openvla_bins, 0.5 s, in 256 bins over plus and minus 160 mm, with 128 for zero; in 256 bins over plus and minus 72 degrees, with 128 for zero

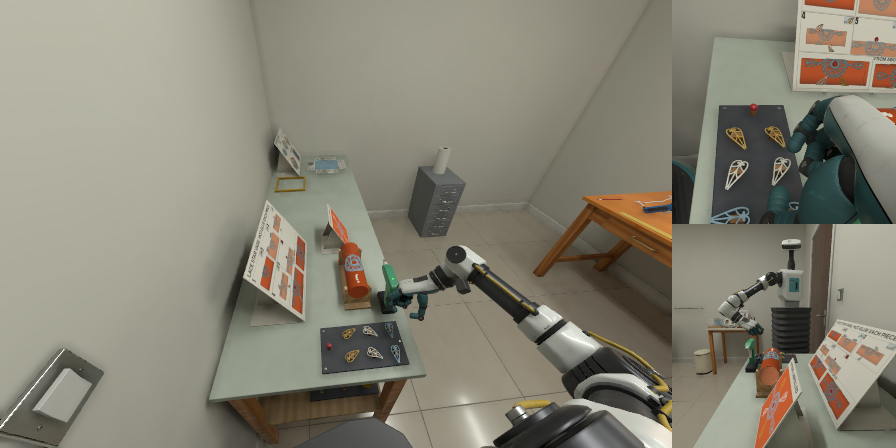R 195 269 653, -25 95 21, -93 -29 21, 19, tips 17 24 106, 16 73 109, 6 44 74, -10 40 66, -21 39 59. Base. Camera 769, 0 -79 -61

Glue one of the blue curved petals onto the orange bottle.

125 204 157 168 110 95 58 128 125 129 127 130 129 128 128 129 128 128 128 128 128 128 128 128 128
